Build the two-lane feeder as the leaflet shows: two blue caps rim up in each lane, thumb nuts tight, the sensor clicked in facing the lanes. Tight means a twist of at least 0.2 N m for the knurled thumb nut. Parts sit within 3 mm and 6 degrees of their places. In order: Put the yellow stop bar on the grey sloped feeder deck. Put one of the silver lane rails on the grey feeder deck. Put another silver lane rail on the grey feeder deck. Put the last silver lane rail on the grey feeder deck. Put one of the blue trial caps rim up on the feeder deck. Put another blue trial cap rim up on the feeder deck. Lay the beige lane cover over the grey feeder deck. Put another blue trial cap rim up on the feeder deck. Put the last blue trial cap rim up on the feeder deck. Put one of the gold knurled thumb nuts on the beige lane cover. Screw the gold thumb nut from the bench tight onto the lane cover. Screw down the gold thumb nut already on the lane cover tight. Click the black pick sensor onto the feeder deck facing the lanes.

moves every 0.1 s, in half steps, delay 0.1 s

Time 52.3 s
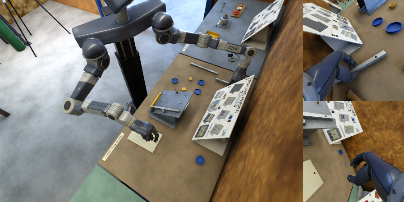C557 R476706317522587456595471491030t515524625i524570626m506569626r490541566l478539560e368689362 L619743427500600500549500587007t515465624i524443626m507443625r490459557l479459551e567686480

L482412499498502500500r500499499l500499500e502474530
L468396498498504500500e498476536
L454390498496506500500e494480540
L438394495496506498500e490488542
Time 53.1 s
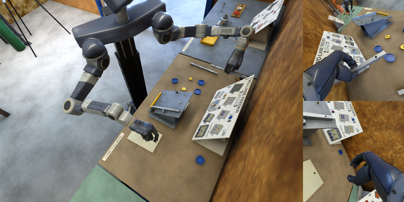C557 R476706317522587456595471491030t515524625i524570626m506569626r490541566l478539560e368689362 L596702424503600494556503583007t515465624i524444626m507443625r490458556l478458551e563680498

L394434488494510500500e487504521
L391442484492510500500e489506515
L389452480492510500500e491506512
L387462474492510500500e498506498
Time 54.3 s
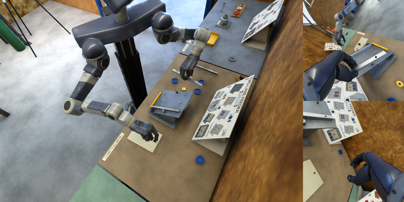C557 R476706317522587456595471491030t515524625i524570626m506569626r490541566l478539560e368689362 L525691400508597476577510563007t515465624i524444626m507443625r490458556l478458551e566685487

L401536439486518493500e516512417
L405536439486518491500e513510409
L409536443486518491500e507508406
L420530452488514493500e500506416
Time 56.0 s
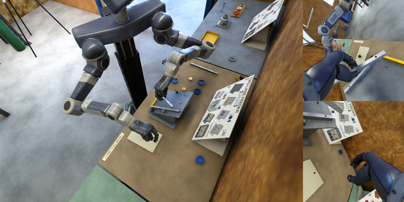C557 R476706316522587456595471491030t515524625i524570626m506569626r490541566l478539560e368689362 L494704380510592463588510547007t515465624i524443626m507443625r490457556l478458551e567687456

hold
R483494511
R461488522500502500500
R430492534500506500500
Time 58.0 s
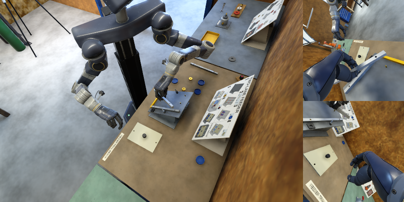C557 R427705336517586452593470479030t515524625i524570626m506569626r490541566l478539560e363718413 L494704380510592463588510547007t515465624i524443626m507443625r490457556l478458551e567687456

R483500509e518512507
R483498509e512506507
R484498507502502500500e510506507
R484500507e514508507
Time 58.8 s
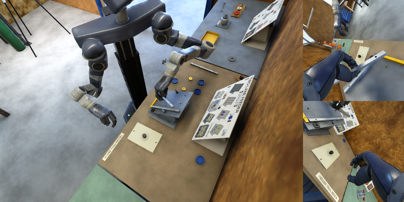C557 R417705341515586452592470476030t515524625i524570626m506569626r490541566l478539560e376726417 L495704380510592463588510547007t515465624i524443626m507443625r490457556l478458551e567687456

R480506507
R492502504
hold
hold
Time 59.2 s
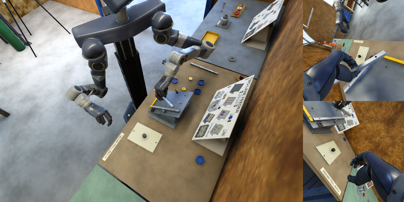C557 R411706342515586452592470475030t515524625i524570626m506569626r490541566l478539560e381728418 L494704380510592463588510547007t515465624i524443626m507443625r490457556l478458551e567687456

hold
B500499505
B500498515
B499496527
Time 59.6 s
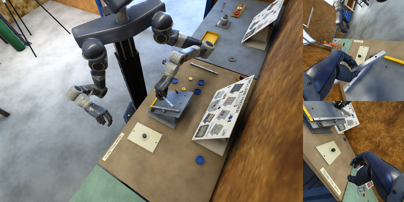C557 R413706342516587452593470477030t515524625i524570626m506569626r490541566l478539560e381728416 L496704381510592463587510549007t515465624i524443626m507443625r490457556l478458551e567687458

B499495539
B499493549
B499492558
B498490566
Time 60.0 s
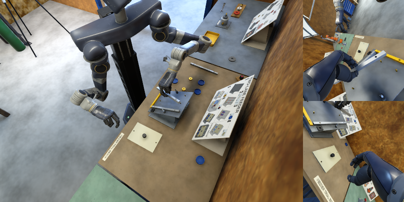C557 R428706338522587455595470490030t515524625i524570626m506569626r490541566l478539560e385728407 L504704388516592465579510561007t515465624i524443626m507443625r490457556l478458551e563687475

B498490572
B499489575
L498498502 B499489576
B498489576
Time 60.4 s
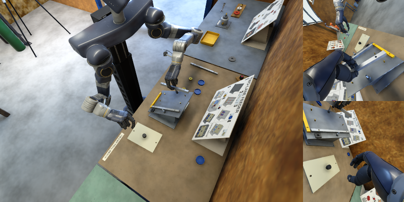C557 R451706335532587461595470512030t515524625i524570626m506569626r490541566l478539560e394728393 L514704402523592469563510577007t515465624i524443626m507443625r490457556l478458551e552687500

B498490573
B499490569
B499491562
B499493554
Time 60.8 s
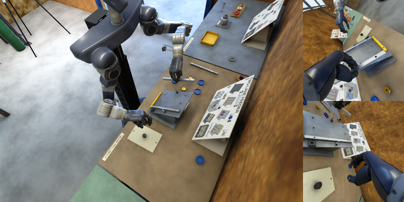C557 R473706338539587469590470531030t515524625i524570626m506569626r490541566l478539560e405728383 L520704416529592475546510588007t515465624i524443626m507443625r490457556l478458551e537687520

B499494544
B499495533
B499497522
hold
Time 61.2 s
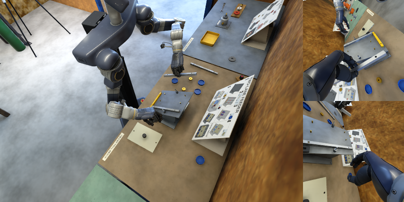C557 R484706341542587473586470541030t515524625i524570626m506569626r490541566l478539560e412728379 L523704424532592478536510593007t515465624i524443626m507443625r490457556l478458551e528687529

hold
hold
hold
hold
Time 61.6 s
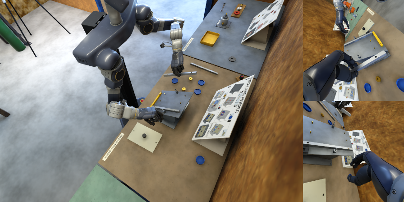C557 R484706342542587473586470541030t515524625i524570626m506569626r490541566l478539560e412728379 L523704424532592478536510593007t515465624i524443626m507443625r490457556l478458551e528687529

L487496489500502498500
L471496472500504496500
L455498448498510492500
L440500427499514488500
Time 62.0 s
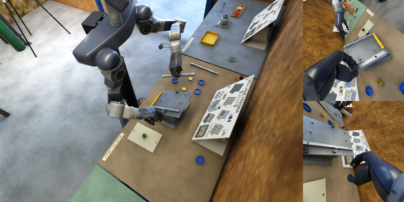C557 R484706342542587473586470541030t515524625i524570626m506569626r490541566l478539560e412728379 L517704418534591476540509591007t515465624i524443626m507443625r490457556l478458551e533686521

L433506412499514486500
L433512406499514488500
L441522407499512490500e517494377
L455530411498508492500e504500394
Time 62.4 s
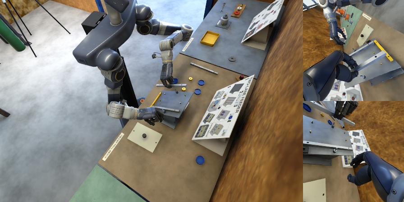C557 R484706341542587473586470541030t515524625i524570626m506569626r490541566l478539560e412728379 L505706400538588473549505587007t515465624i524443626m507443625r490457556l478458551e539685501

L476538429498506494500e494510430
L493544452498504496500e490518465
L505538474
L511526489
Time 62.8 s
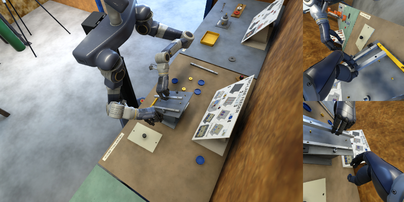C557 R484706341542587473586470541030t515524625i524570626m506569626r490541566l478539560e412728379 L501715385541587471552503585007t515465624i524443626m507443625r490457556l478458551e539686483

L508514498
hold
hold
hold
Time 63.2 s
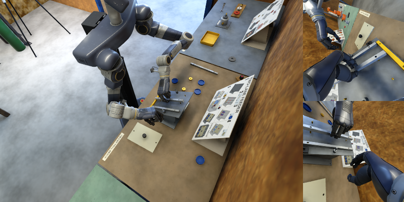C557 R484706341542587473586470541030t515524625i524570626m506569626r490541566l478539560e412728379 L502718385541586471552504585007t515465624i524443626m507443625r490457556l478458551e538688484

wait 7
L500498504500502500500
L500500504502502500500
L500502502502502500500
L500504500
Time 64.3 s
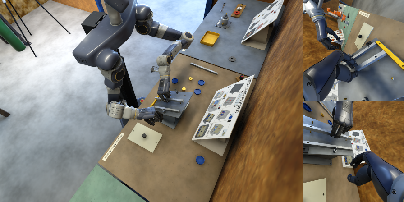C557 R484706341542587473586470541030t515524625i524570626m506569626r490541566l478539560e412728379 L502718385541587471553503585007t515465624i524443626m507443625r490457556l478458551e538688484

L502506500
L502508500
L504510500
L504510500
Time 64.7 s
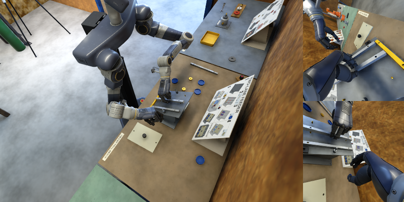C557 R484706341542587473586470541030t515524625i524570626m506569626r490541566l478539560e412728379 L503720384540587471554503584007t515465624i524443626m507443625r490457556l478458551e538689485

hold
L500500502
hold
hold
R514506493t500503499i499497499m500498499e509500490 L500502502
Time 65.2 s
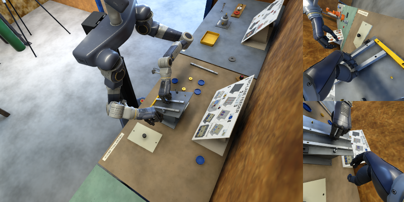C557 R484706341542587473586470541030t515524625i524570626m506569626r490541566l478539560e412728379 L503721384540587471553503584007t515465624i524443626m507443625r490457556l478458551e538689485

R533514478504504502500t500508499i499495499m500496499r500500499l500500499e519500481 L502504500t502487496i499507498m499506498
R560526461510508509500t500505500m500496500r500499500e526492457 Lt501496499i500502499m499502499
R581536446515514513500t500501500i500499500m500499500e522482431 Lt500501500i500499500m500499500
R593540437517516515500t501506498i500497499m500497499r500500499e521472415 L498498504t500502500i499498500m500498500
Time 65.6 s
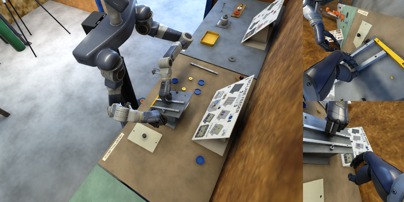C557 R494711335537590477589472536021t515529624i523565625m506566625r490540566l478539559e416726369 L504722384540587471554503584008t516466624i525443626m507442625r490457556l478458551e538690485

R598542431517518515500t500501500i500498500m500498500r500501500l501500500e531462410 L496492504t500503500i499497500m501497500
R600542431517520517500t500503499i500499500e545456412 L489478509t500504500i500496500m500496500
R602542433517520517500t500507498i500498500m500496499r500500498l501501498e556452419 L483464517i500495500r500502502l500501501
R602540433515520517500t500499501i500500501m500499501r500500501l500500501e570446426 L486462533500500502500t500504500i500494500m499495500r500501503l501503503
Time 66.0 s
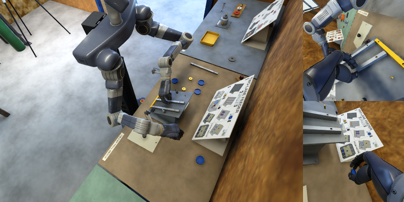C557 R515721320522597486596481520016t515532623i523564625m506564625r490541566l479539559e425716350 L503719385541587471554503584016t515469624i524439626m507438625r490457556l478458551e538688485

R602538433515520517500t500502500i500499500m500498499r500499500l500500501e582442434 L495466552502500504500r500502507l501502505
R602536435513520517500t500495502i500500501m500502501r500500502e593436445 L512476581506500508500i500498499l500501503
R599534439511520517500t500497501e600430457 L527486604509502513500r500501503l500500502
R585532446507518514500 L544498612511502515500r500500502l500500502
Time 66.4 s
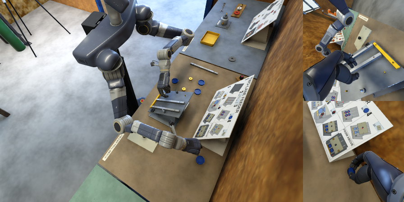C557 R536730305507600496600493504015t515533624i523563626m506562625r490540566l479539560e445702337 L503712398536589473554503584023t515472624i524434625m506434625r490460562l478461556e539686500

R564532457505514510500 L556508609513502515500r500500502
R537530474 L567514602513502515500
R515524489500504500500 L575518596511502515500r500500502l501500502
R502514494 L583522591511500515500r500500502
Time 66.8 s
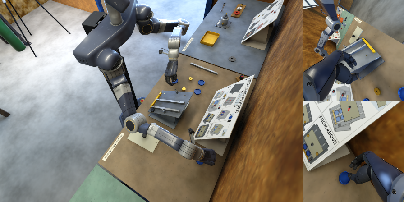C557 R549737298500600501600500496017t515531625i523563626m506564626r490540566l479539560e457695336 L516715421526595481555502584024t515473624i524434625m506434625r490460564l478461558e530686527

L588524585511500513500l500500502e461494562
L592526583511502513500l500500501e472492543
L594528581511502513500e481494527
L594528577509502513500e491492514
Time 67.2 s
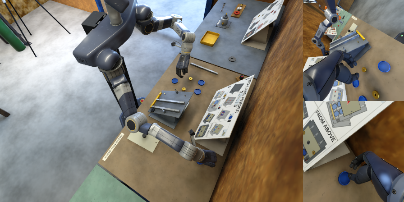C557 R549739297500600500600500495017t515531625i523563626m506564626r490540566l479539560e457695336 L536720440516598488555501583024t515473624i524434625m506434625r490460566l479461560e523685538

L594528575509500513500
L592530575509500511500
L592532575509502511500
L588534573509502511500e527482479
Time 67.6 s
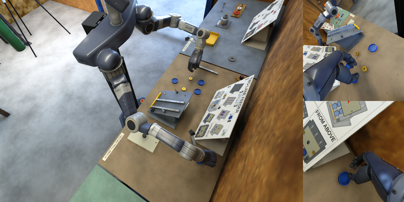C557 R549739297500600500600500495017t515531625i523563626m506564626r490540566l479539560e457695336 L556727456507600494556501583024t515473624i524434625m506434625r490460566l479461560e524684538

L582534568510500509500e531480474
L571532558508500506500e526488471
L554530545e524494471
L533528528502500500500
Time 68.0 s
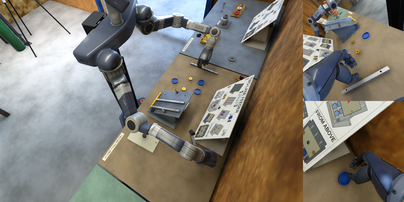C557 R549739297500600500600500495017t515531625i523563626m506564626r490540566l479539560e457695336 L572734469500600499557501582024t515473624i524434625m506434625r490460566l479461560e528681534

L515524515
L504514504
hold
L498500500
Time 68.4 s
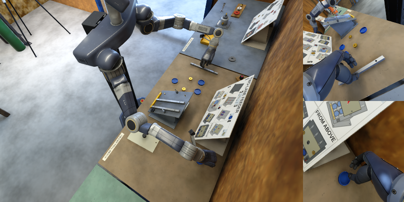C557 R549739297500600500600500495017t515531625i523563626m506564626r490540566l479539560e457695336 L577739473500600499557500582024t515473624i524434625m506434625r490460566l479461560e530682531

hold
R498502502 L498502502
R498518502 L496520502
R498536502t500505500i500494500m500495500 L496536500t500496500i500503500m500505500
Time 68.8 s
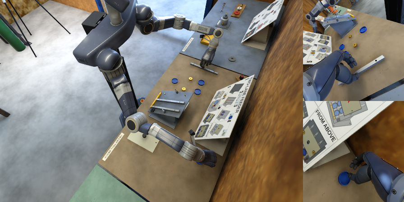C557 R549740297500600500600500495017t515531625i523563626m506564626r490540566l479539560e457695337 L577741473500600500557500582024t515473624i524434625m506434625r490460566l479461560e529683531

R498538502t500506500i500493500 L498538500t500495500i500504500
R498530500t500506500i500493500m500494500 L500530500t500495500i500504500m500506500
R498516500t500505500i500492500m500494500 L498516500t500495500i500504500m500506500
R498504502t500505500m500494500 Lt500496500i500504500m500506500
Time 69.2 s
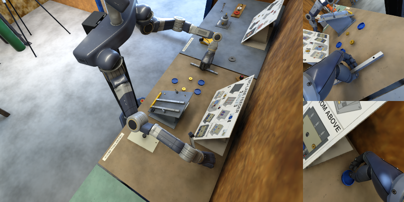C557 R549747297500600500600500495003t515537625i524555626m506557626r490540566l479539560e458697338 L577747472500600500557500582012t515467624i524438625m506441626r490460566l479461560e529686529

Rt500505500i500495499m500494500 Lt500496500i500504500m500503500
Rt500503499i499496499m500498499 Lt499500500i500504500m500500499
Rt501510496i499494497m500496497r500500498l500500498 L498500502i500505500
Rt502516493i498491496m499494495r500500497 Lt500495498i499501499m500504498
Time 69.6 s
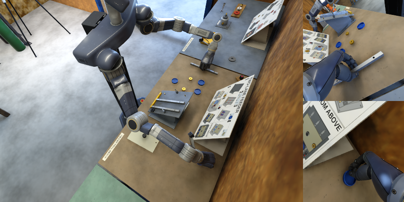C557 R549747297500600500600500495000t515539625i524551626m507553625r490540566l479539559e458697338 L577747473500600500557500582010t515467625i524442626m506441626r490460566l479461560e529686529

Rt502518493i497491496m499493496l501500497 Lt501487496i499503498m500507497r500500498l500500498
Ri497491497r500500497 Lt502481494i498506498m499509497r500500497l501500497
Rt502516494r500500497l501501497 Lt502481493i499507497m499510496
Ri497490496r500500497 Lt502482494r500500497l501499497
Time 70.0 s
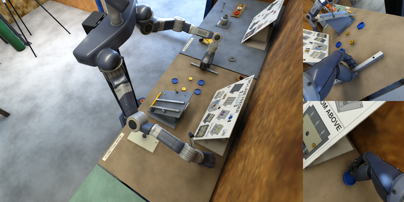C557 R549747297500600500600500495000t515541624i524551626m506553625r490540562l479539556e458697338 L577747473500600500557500582007t515465624i524442625m506443625r490460564l479461557e529686529

Rr500500497l500500498 Lr500500497
Rr500500497l500500498 L496498498l500500498
Li498507498r500500497l500500498
Rt503516494r500501498l500501498
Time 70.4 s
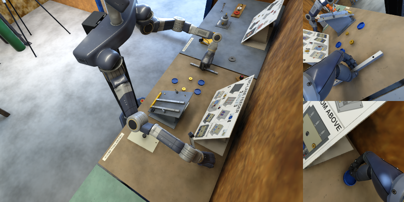C557 R549747297500600500600500495000t514541624i523551626m506553625r491540559l479540553e458697338 L576747472500600500557500582007t515465624i524442625m506443625r491460560l479460554e529686529

Lr500500497l500499498
hold
R496490502r499501499l500501499 L498490500
R496472502 L496472500r499499499l500499499e508482504
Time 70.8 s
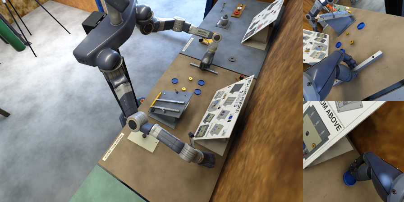C557 R549747297500600500600500495000t514541624i523551626m506553625r490541557l479541552e458697338 L576747472500600500557500582007t515464624i523442625m506443625r491460558l479460552e529686529

R483454511498498498500 L484454493500500498500
R461440524496494496500r500501499 L465442482498500496500
R436436541496492492500e428534498 L451442473496500494500i499508497r500499499l500499499
R417438554495490490500e413544509 L450454467496500496500
